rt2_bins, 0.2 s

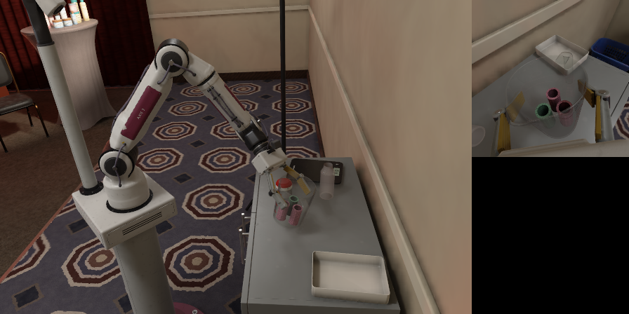R 394 -466 140, 1 -78 -63, -99 -9 9, 112. Camera -323 -1136 853, 52 70 -49, 78 -62 -7

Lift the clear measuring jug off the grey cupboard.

0 126 113 134 123 148 149 77
